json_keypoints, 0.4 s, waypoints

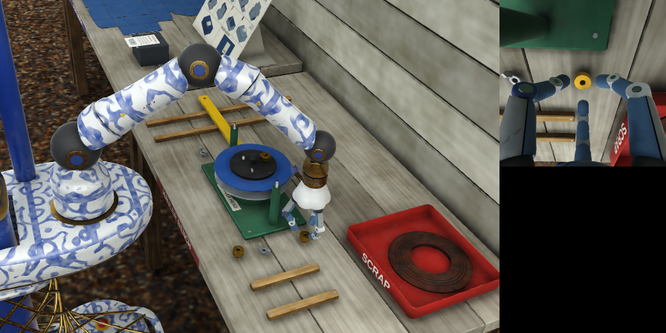R 571 -201 48, 0 0 -100, 89 -46 0, 42, tips 0 -29 147, 25 14 147, -25 15 147. Base. Camera -40 -1127 1063, 34 72 -61, 92 -39 6
{"arm": {"points": [571.4, -201.2, 167.5, 543.5, -186.8, 47.7, 598.6, -215.0, 47.4], "thumb": [0.0, -29.0, 146.7], "index": [24.9, 14.4, 146.5], "middle": [-24.8, 15.0, 146.8]}, "base": [0.0, 0.0, 0.000]}

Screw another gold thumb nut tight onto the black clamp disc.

{"arm": {"points": [571.4, -200.3, 143.0, 543.9, -186.1, 23.0, 598.8, -214.1, 23.0], "thumb": [0.0, -28.3, 146.6], "index": [25.0, 14.0, 146.5], "middle": [-24.2, 15.1, 146.7]}, "base": [0.1, 0.1, 0.000]}
